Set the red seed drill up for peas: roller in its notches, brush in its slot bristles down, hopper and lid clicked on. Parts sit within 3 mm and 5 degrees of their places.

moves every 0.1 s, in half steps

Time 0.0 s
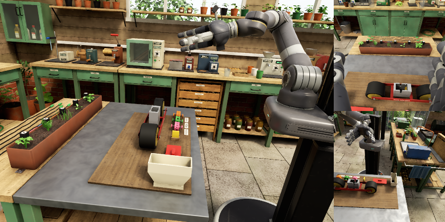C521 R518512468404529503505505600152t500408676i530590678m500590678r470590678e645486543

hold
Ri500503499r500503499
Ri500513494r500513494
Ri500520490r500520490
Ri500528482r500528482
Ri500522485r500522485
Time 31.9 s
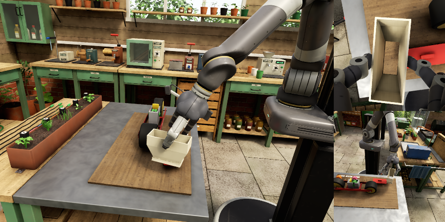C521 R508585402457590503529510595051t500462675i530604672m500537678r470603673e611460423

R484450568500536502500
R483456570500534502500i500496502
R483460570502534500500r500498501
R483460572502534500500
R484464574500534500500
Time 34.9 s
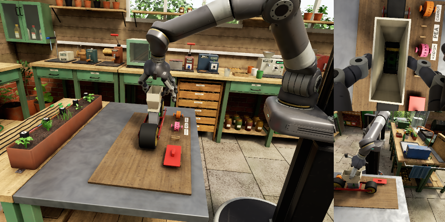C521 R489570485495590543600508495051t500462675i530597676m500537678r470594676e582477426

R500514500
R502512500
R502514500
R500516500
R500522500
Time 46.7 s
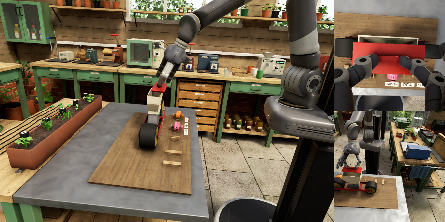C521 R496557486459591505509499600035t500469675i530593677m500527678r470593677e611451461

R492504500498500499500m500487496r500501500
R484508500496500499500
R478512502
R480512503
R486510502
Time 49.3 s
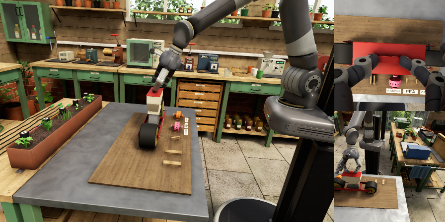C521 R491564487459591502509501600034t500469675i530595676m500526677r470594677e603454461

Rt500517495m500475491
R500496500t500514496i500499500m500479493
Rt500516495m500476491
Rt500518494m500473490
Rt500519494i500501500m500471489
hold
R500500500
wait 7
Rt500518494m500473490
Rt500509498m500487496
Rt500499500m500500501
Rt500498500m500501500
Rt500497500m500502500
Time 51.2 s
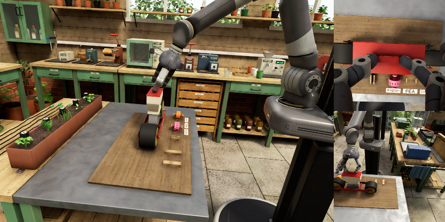C521 R491564487459591503509501600039t500467676i530595676m500529678r470594677e603454461

Rt500497500m500503500
Rt500495500i500510495m500506500r500510495
Rt500496500i500517491m500506500r500519490
Ri500519489r500524486
Ri500516489r500516489
Ri500512491r500511492
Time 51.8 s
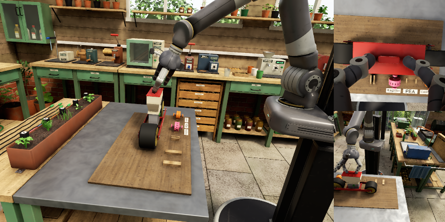C521 R491564487459591503509501600049t500463676i530614666m500535678r470616664e603454461

Ri500510492r500508493
Ri500507494
hold
Ri500502498r500502498
Rt500499500m500501500
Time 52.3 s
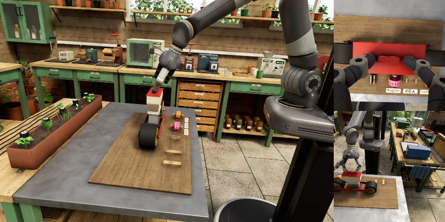C521 R491564487459591503509501600050t500462676i530624658m500535678r470624657e603454461

R502484500t500491500m500510500
R502458500t500485500m500515500
R518442497
R544440495m500508500
R558448493
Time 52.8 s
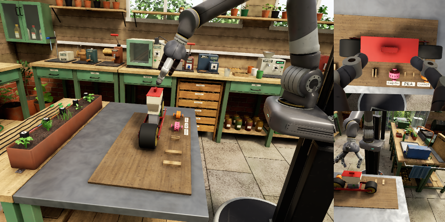C521 R498551486459591503509501600078t500449676i530624657m500549678r470625657e612450462

R562458490
R551470491
R540478494
R526486497
hold
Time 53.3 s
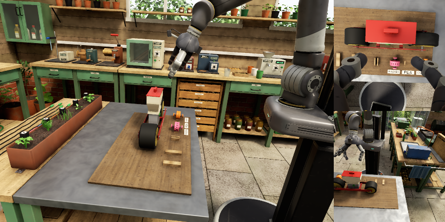C521 R509545484459591503509501600079t500448676i530624657m500550678r470625657e627446464

hold
hold
hold
hold
hold
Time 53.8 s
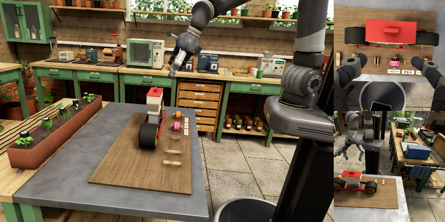C521 R509545484459591503509501600079t500448676i530624657m500550678r470625657e627446464

hold
hold
hold
hold
hold
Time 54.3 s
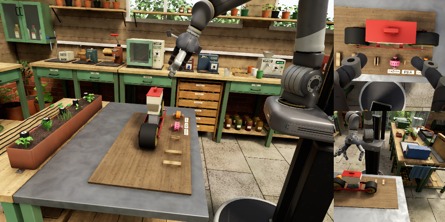C521 R509545484459591503509501600079t500448676i530624657m500550678r470625657e627446464

done
